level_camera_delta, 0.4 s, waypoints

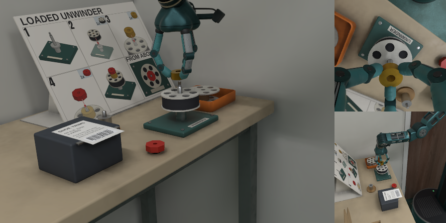R 15 216 981, 0 100 -1, -60 -1 -80, 29, tips 0 -22 151, 19 11 151, -21 12 151. Base. Camera 346, -2 30 95, 100 5 0

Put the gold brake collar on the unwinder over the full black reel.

R502502500496500502485t500506498i486493494m514492493 B500500500
